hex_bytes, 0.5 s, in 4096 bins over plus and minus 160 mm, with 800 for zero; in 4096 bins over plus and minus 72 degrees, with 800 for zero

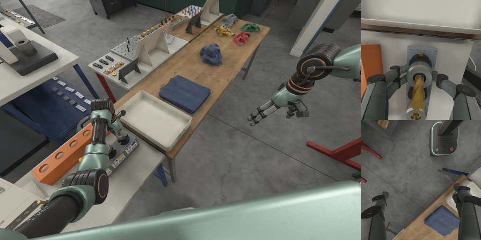R 337 456 327, 0 100 0, -99 0 -16, 126, tips 0 -75 146, 12 74 147, -12 74 147. L -323 713 399, -1 100 0, 84 1 -54, 41, tips 0 28 145, 12 -29 146, -12 -30 146. Base. Camera 875, 0 82 57, 100 0 0

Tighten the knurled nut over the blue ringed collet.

8008008008008008000008008008008008008008008008007DF7F4804801806E3ACC3800800800800800800800800800800800800
